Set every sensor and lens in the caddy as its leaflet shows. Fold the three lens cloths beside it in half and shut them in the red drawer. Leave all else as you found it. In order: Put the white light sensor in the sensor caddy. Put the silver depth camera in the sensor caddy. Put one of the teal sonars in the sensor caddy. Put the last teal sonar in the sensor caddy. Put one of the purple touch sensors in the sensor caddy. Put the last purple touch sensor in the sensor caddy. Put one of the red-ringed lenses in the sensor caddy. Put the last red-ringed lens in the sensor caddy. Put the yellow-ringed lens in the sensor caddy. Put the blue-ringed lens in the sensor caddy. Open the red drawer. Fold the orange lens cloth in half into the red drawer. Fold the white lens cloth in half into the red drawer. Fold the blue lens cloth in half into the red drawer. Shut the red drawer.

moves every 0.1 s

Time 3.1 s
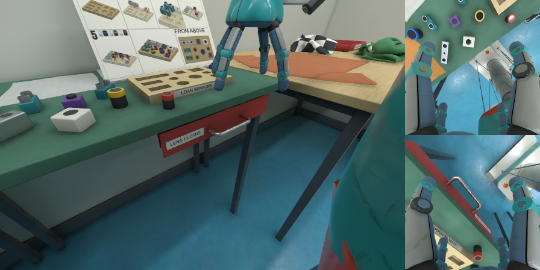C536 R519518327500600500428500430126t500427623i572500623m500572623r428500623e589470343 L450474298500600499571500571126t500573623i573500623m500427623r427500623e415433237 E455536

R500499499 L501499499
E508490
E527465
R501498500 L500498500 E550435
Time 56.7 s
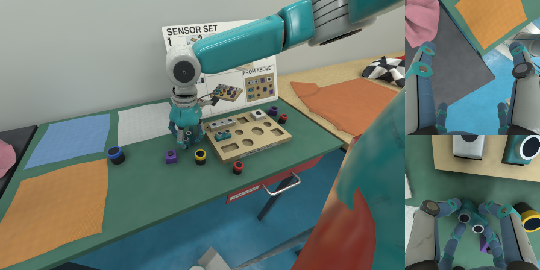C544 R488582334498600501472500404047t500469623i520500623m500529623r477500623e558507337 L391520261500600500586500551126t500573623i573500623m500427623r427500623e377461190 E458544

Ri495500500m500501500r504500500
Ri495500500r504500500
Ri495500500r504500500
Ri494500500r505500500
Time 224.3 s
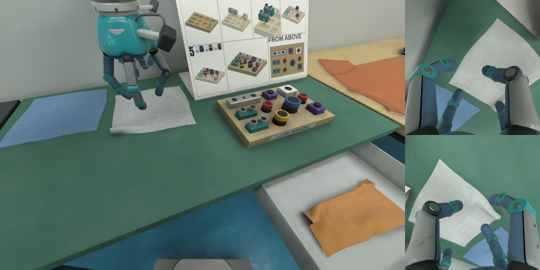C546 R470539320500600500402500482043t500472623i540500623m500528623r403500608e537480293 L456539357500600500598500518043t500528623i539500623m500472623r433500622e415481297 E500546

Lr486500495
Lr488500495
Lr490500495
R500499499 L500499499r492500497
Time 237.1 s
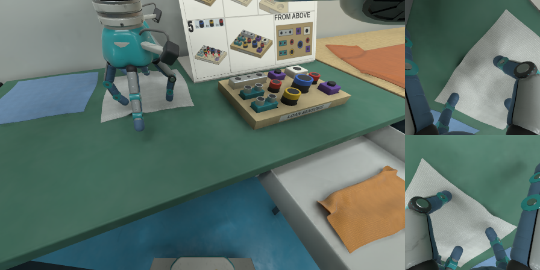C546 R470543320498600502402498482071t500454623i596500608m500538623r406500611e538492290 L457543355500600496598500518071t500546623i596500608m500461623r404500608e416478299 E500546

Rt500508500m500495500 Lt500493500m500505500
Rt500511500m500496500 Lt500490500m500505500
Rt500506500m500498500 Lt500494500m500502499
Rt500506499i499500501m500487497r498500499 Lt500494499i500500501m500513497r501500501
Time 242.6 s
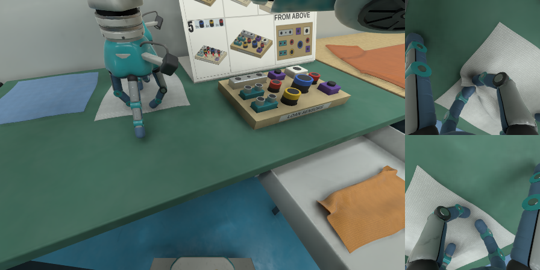C546 R470546320498600503402498482014t500486621i596500609m500514622r409500613e537493289 L457547357500600496598500518000t500509619i586500617m500496615r415500617e418480299 E500546

Rt500493502m500505502 Lt500497501i498500501m500499504r506500503
R500499499t500492502m500505502r496500497 Lt500496500m500501502r505500503
Rt500492502m500506502 Lt500495499m500503500r505500503
Li497500502m500505499r504500502
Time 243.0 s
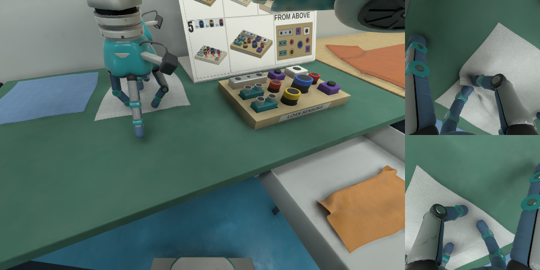C546 R470546319498600503402498482023t500482622i596500609m500518623r407500611e537493289 L457547357500600496598500518000t500506621i584500618m500494620r423500621e418480299 E500546

Rr497500497 Li496500502r502500501
Rm500504501r497500497 Li497500502
Lt500498499m500503498
Rt500488501m500512500r498500498 Lt500495497i501500499m500508495r497500498
R501499500t500480500m500520499 L500498499t500487492i503500498m500518487r496500498
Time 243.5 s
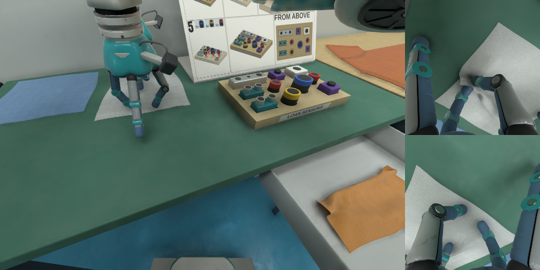C546 R470546319498600503402498482029t500479622i596500609m500521623r407500611e537493289 L457547357500600496598500518000t500506621i581500620m500493620r423500622e418480299 E500546

R501498500t500480500m500521499 L500496499t500481487i502500499m500526479r498500499
R501496500t500484500m500509500r498500498 L500493500t500481486i498500501r501500500
R500494499t500492500m500499500 L500491500i498500501r502500501
R500493499t500503501m500495501 L500490499m500527478r502500501
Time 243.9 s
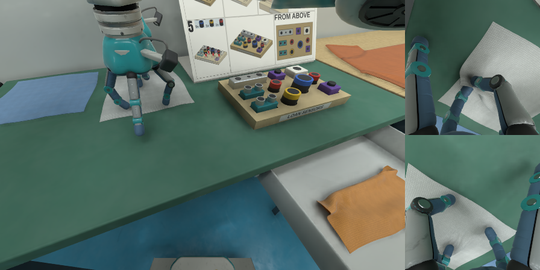C546 R470545320498600503402498482066t500458622i596500609m500537623r408500612e537493289 L457545357500600496598500518000t500505621i581500620m500493620r422500621e417479299 E500546

R500493499t500508501r498500498 L500490499i498500501r502500501
R500492498t500508500 L500490500
R500492498t500505500r496500496 L500490500i498500501
R500493499 L500490500i498500501
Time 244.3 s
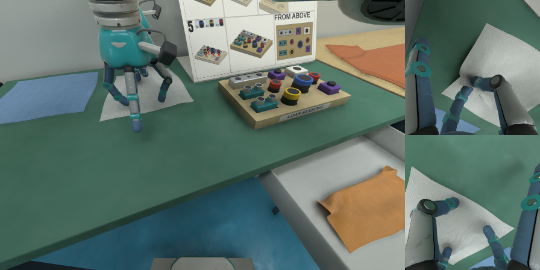C546 R470543319498600503402498482055t500466623i596500609m500533624r409500613e538492290 L457541357500600496598500518000t500505621i580500620m500493620r424500622e417477299 E500546

R501494499 L500491500
R501495499 L500493499
R500497499 L500496499i499500500
hold
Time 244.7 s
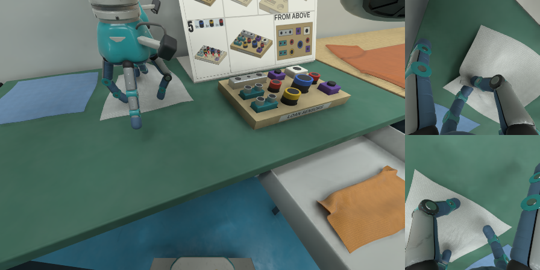C546 R470541319498600503402498482053t500467623i596500609m500533624r408500612e538491290 L457539357500600496598500518000t500505621i578500621m500493620r424500622e416476299 E500546

L500498499i499500500
Li498500501
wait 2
R500499500
R500500500 L500500499
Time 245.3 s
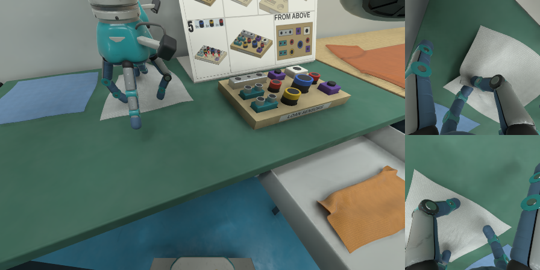C546 R470541319498600503402498482053t500467623i596500609m500533624r408500612e538491290 L457538357500600496598500518000t500505621i575500622m500493620r424500622e416476299 E500546

R500501501 L500501499
R501503503 L500501499
R501504504 L500501499
R500504504 L501502498
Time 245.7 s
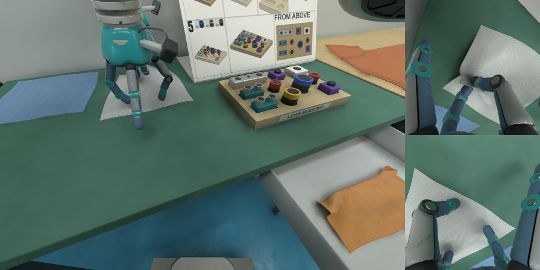C546 R470542320498600503402498482053t500467623i596500609m500533624r408500612e538491290 L457539357500600496598500518000t500505621i575500622m500493620r424500622e417476299 E500546

R500505503 L501502498
R500505502 L500502498
R500505500 L500501499
R500505499e500499501 L500501499
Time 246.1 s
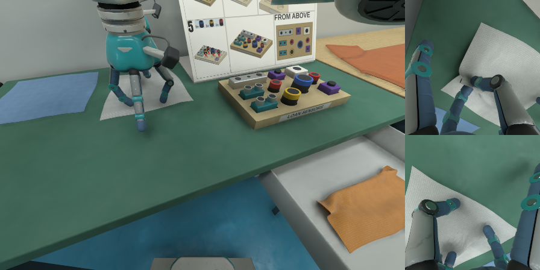C546 R470545322498600503402498482053t500467623i596500609m500533624r408500612e537492289 L457541356500600496598500518000t500505621i575500622m500493620r424500622e417477299 E500546

R500503499e501496502
R500502499e501497502
L500499499
hold
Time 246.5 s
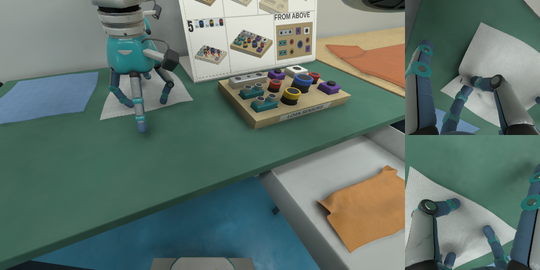C546 R470546322498600503402499482053t500467623i596500609m500533624r408500612e537490290 L457541356500600496598500518000t500505621i575500622m500493620r424500622e416477299 E500546

hold
Rt500503501m500495500
Rt500511501m500487500
hold
Rt500507498m500492497
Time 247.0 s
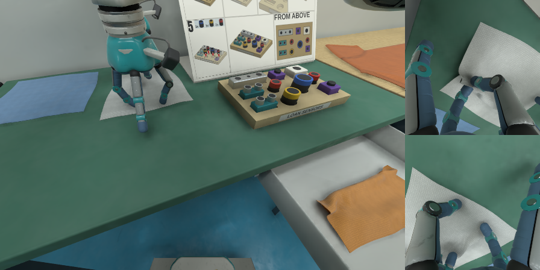C546 R470545322499600503402500482041t500470625i596500609m500524624r408500612e537490290 L457541356500600496598500518000t500505621i575500622m500493620r424500622e416477299 E500546

Rt500519492i498500502m500479489r498500498 L500499500
Rt500528486i495500504m500470481r501500501
Rt500501500i500500499m500502502r496500496
Rt500500501i500500499m500498502r497500497
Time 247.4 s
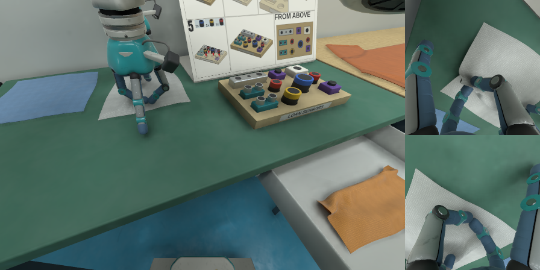C546 R470547322498600503402499482000t500491616i593500611m500502612r409500613e537490290 L457541356500600496598500518000t500505621i575500622m500493620r424500622e417477299 E500546

Rt500491507i504500497m500516510r495500495
Rt500499502i501500500m500501502r496500497
Rt500496503i501500499m500509504
Rt500496502
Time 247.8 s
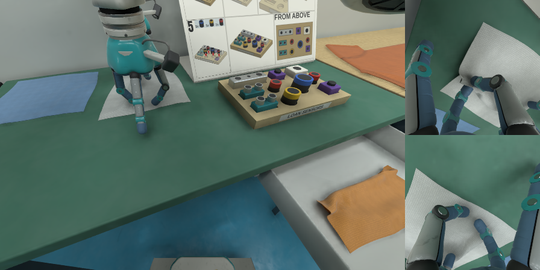C546 R470546322498600503402498482015t500485621i596500609m500513621r406500611e537490290 L457541356500600496598500518000t500505621i575500622m500493620r424500622e417477299 E500546

Rt500495502r497500498
Rt500492502i503500497m500506501
Rt500482502i503500497m500516501
Rt500471501m500528500
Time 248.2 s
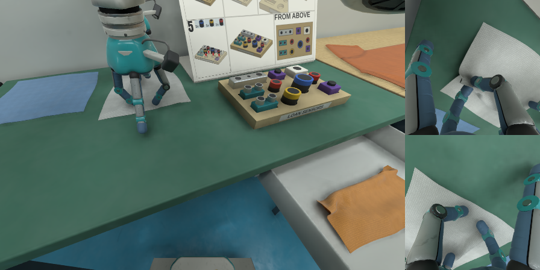C546 R470546322498600503402498482021t500483621i593500611m500518622r405500609e537490290 L457541356500600496598500518000t500505621i575500622m500493620r424500622e417477299 E500546

R501500500t500461499m500537498
Rt500455496m500543495
Rt500461494m500521499
Rt500475494m500505501
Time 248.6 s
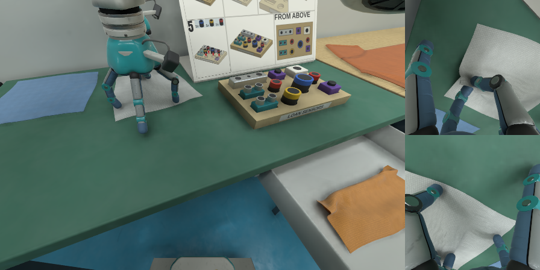C546 R470546322498600503402498482115t500433619i593500612m500562621r405500610e537490290 L457541356500600496598500518000t500505621i575500622m500493620r424500622e417477299 E500546

Rt500500501m500494502
Rt500514505
R500498499t500517505m500496501
R500497499t500512503m500496501
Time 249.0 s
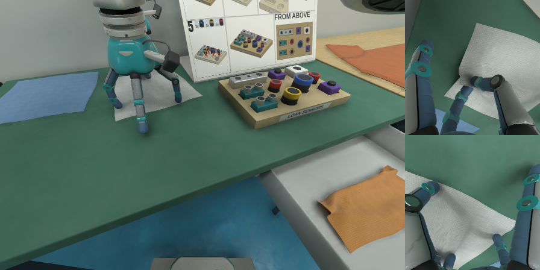C546 R470546322498600503402498482111t500434621i593500612m500558622r405500610e537490290 L457541356500600496598500518000t500505621i575500622m500493620r424500622e417477299 E500546

Rt500509503i503500497m500492501r499500499
R499498499t500513502i501500499m500483500r501500501
R499497499t500519501i498500501m500474498r504500503
Rt500501500i504500496m500499500r498500498
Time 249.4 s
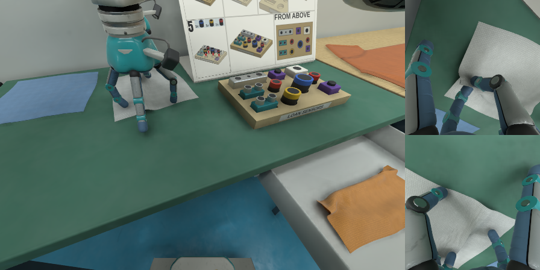C546 R470546322498600503402499482078t500449624i591500613m500541623r407500611e537490290 L457541356500600496598500518000t500505621i575500622m500493620r424500622e417477299 E500546

R499498499t500495499i504500497m500515500
R500497500t500490499i504500496
Rt500497500i503500497
R500497500501500500500i504500497
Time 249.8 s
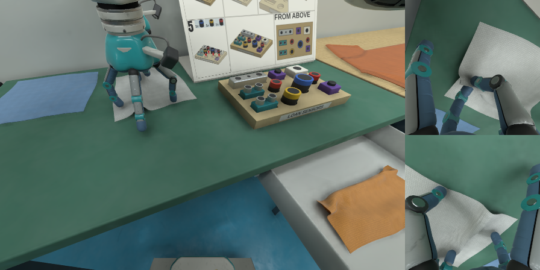C546 R470545322498600503402498482098t500443623i593500611m500554623r404500609e537490290 L457541356500600496598500518000t500505621i575500622m500493620r424500622e417477299 E500546

R500497499t500501500
R500496499
hold
R500497499
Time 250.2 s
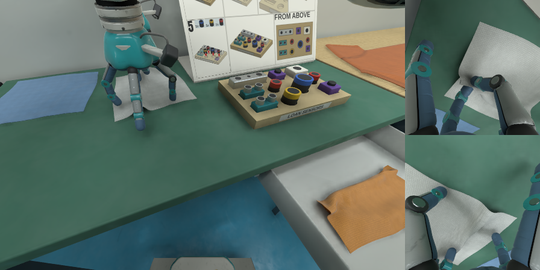C546 R470544322498600503402498482098t500445623i596500608m500556623r404500608e537489290 L457541356500600496598500518000t500505621i575500622m500493620r424500622e417477299 E500546

hold
hold
R500500500
hold
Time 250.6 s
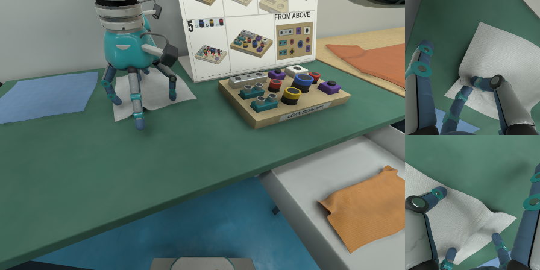C546 R470544322498600503402498482098t500445623i596500608m500556623r404500608e537489290 L457541356500600496598500518000t500505621i575500622m500493620r424500622e417477299 E500546

R500501499
hold
R500500499
R500500499
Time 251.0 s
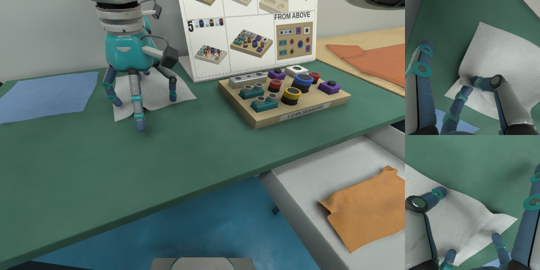C546 R470545322498600503402498482098t500445623i596500608m500556623r404500608e537490290 L457541356500600496598500518000t500505621i575500622m500493620r424500622e417477299 E500546

hold
hold
hold
R500498499500499500500t500508500m500491500
R501498500t500512500m500487500
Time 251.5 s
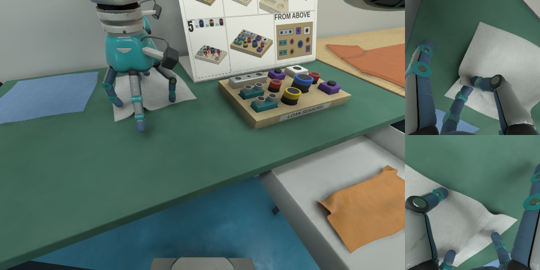C546 R470545322498600503402498481089t500449623i596500608m500552623r404500608e537490290 L457541356500600496598500518000t500505621i575500622m500493620r424500622e417477299 E500546

R502497501m500488500
R502496501500499499500t500506500m500490500
R502496501500498499500t500503500m500495500
R503497501500497500500t500504500m500496500
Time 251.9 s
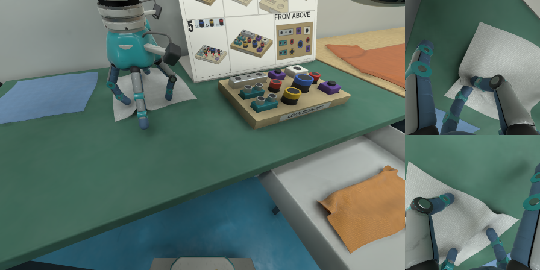C546 R471544323499600503402499479070t500457623i596500608m500541623r404500608e537489290 L457541356500600496598500518000t500505621i575500622m500493620r424500622e417477299 E500546

R504497501500497500500t500504500
R504498502500498500500t500504499i499500501m500493499r501500501
R503500502501498500500t500502500i499500500m500499500r499500500
R503501501501498500500i500500499
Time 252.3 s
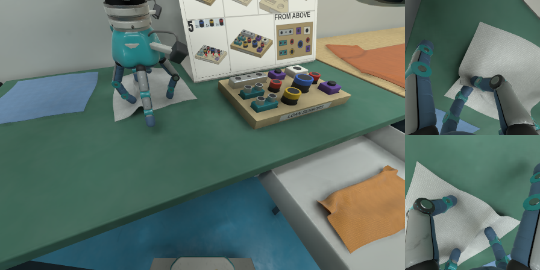C546 R472544324498600504403499476062t500461623i595500609m500537623r403500608e539489291 L457541356500600496598500518000t500505621i575500622m500493620r424500622e417477299 E500546

R503501500500498500500i501500499
R503501500
R502501500500499500500
R501501500
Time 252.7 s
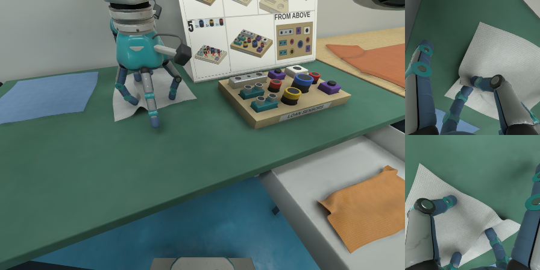C546 R473545324498600503403499474064t500461623i597500608m500538623r405500609e540490291 L457541356500600496598500518000t500505621i575500622m500493620r424500622e417477299 E500546

hold
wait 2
Rt500508500m500492500r499500499
Rt500512500m500488500
Rt500512500m500488500
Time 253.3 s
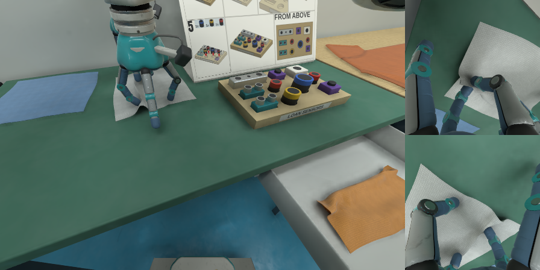C546 R473546324498600503403499474052t500468623i597500608m500533623r405500610e540490291 L457541356500600496598500518000t500505621i575500622m500493620r424500622e417477299 E500546

Rt500512500m500488500
Rt500509497i498500502m500487496r500500499
Rt500518491i495500504m500474487r502500502
R500499499500500499500t500522488i495500504m500470482r504500504
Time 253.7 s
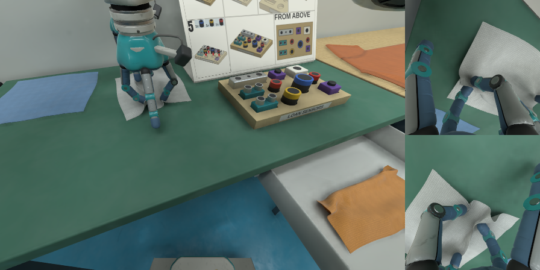C546 R473546324498600503403499474019t500483620i595500610m500515619r407500611e540490291 L457541356500600496598500518000t500505621i575500622m500493620r424500622e417477299 E500546

Rt500514493i495500504m500481489r505500504
R500499499t500504500i495500504m500495500r505500504
R500499499t500500502i495500504m500500503r505500504
Rt500499503i494500504m500503504
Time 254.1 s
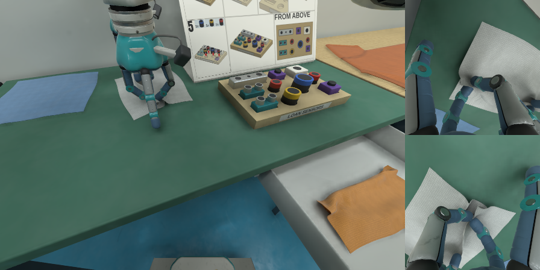C546 R473546324499600503403500474000t500491618i590500614m500504614r412500615e539490291 L457541356500600496598500518000t500505621i575500622m500493620r424500622e417477299 E500546

Rt500501502i494500504m500503504r503500502
Rt500501502i494500504m500502504r501500501
Rt500501502i495500503m500502503r499500499
Ri499500500m500501502r497500498
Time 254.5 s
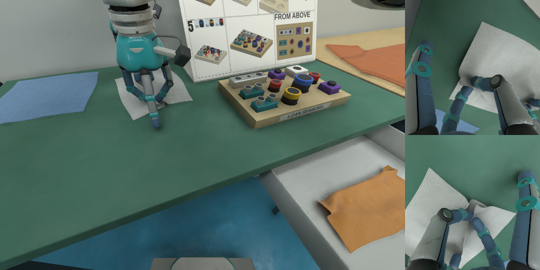C546 R473546324499600503403500474002t500492621i582500619m500507620r414500617e539490291 L457541356500600496598500518000t500505621i575500622m500493620r424500622e417477299 E500546

Rt500499501i503500498m500502502r496500497
Ri506500496r494500495
Rt500499501i507500496m500502501r494500495
Rt500499501i506500496r494500495
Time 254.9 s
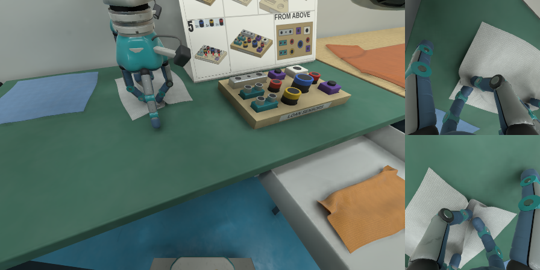C546 R473546324499600503403500474005t500491622i587500616m500509622r412500616e539490291 L457541356500600496598500518000t500505621i575500622m500493620r424500622e417477299 E500546

Ri505500496r494500495
Ri504500497m500501501r494500495
hold
Ri502500498r495500496
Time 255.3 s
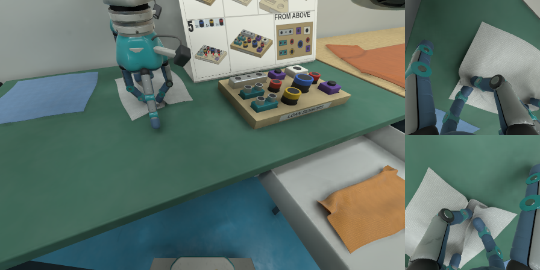C546 R473546324499600503403500474006t500490623i593500612m500510622r409500613e539490291 L457541356500600496598500518000t500505621i575500622m500493620r424500622e417477299 E500546

R499497499i501500499
R498495498
R496493498i502500499r498500498
R496492498t500495500i503500497m500505500r498500498
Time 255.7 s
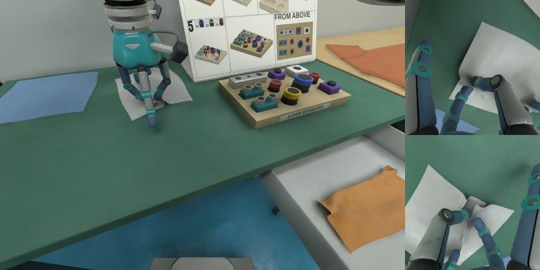C546 R472544324499600503403500474007t500490623i595500610m500510623r406500611e538489291 L457541356500600496598500518000t500505621i575500622m500493620r424500622e417477299 E500546

R496492498t500489500i502500498m500511500r498500498
R497493497i502500498r497500497
R497494498
R497494498
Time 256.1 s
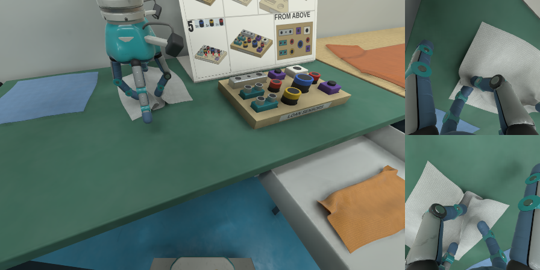C546 R471542323499600503403500474027t500480623i594500610m500520623r406500611e537488291 L457541356500600496598500518000t500505621i575500622m500493620r424500622e417477299 E500546

Ri503500497
hold
hold
R501499500t500494500i502500498m500506500
R502499500501499500500t500487500m500513500
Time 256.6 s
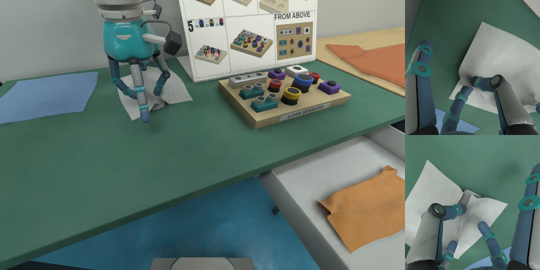C546 R470541323499600503403500474031t500478623i594500610m500522623r406500611e537487291 L457541356500600496598500518000t500505621i575500622m500493620r424500622e417477299 E500546

R504498500
R506498501500498500500
R507498501500498500500
R508498501500498500500
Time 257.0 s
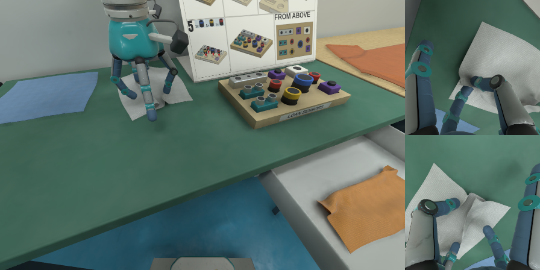C546 R472541324499600504404500472053t500467623i594500610m500533623r406500611e540488292 L457541356500600496598500518000t500505621i575500622m500493620r424500622e417477299 E500546

R509499502500497499500
R508499501500497499500
R506501501500498500500
R504504501
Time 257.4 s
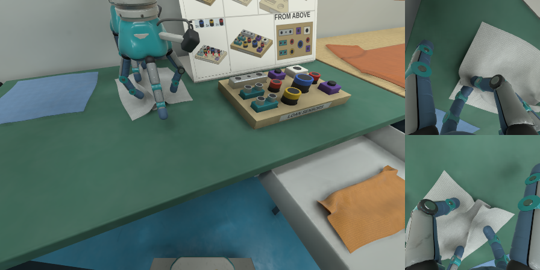C546 R476541325499600504405501468054t500466623i594500610m500534623r406500611e543489293 L457541356500600496598500518000t500505621i575500622m500493620r424500622e417477299 E500546

R502506500
R501506499
R500506499
R500505499
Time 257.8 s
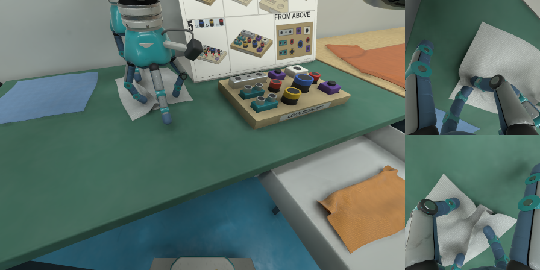C546 R477545325499600504405500468054t500466623i594500610m500534623r406500611e543490293 L457541356500600496598500518000t500505621i575500622m500493620r424500622e417477299 E500546

R500503499
R500501499
R500500499
hold
Rm500500501
Rt500500501
Rt500495501m500506501
R500500499t500484500m500517500
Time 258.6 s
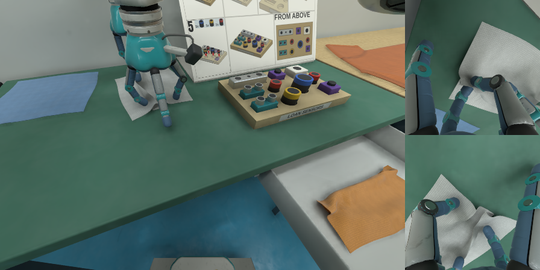C546 R477546325499600504405500468054t500466623i594500610m500534623r406500611e543491292 L457541356500600496598500518000t500505621i575500622m500493620r424500622e417477299 E500546

Rt500475499m500527499
Rt500475498m500527498
Rm500524497
Rt500501500m500517497
